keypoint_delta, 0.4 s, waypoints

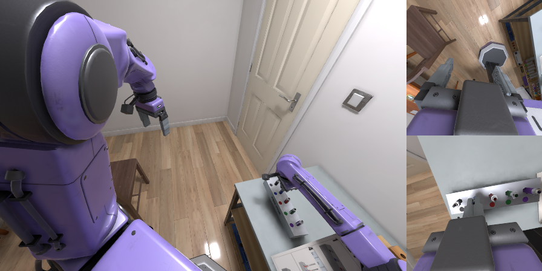R 404 647 320, 32 95 4, 12 0 -99, 4. L -184 336 412, 0 100 0, 86 0 -51, 94. Base. Camera 758, 0 68 74, 100 0 0

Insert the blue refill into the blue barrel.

R501503499497499516501500489 L501500501500501500500501500 B500500500
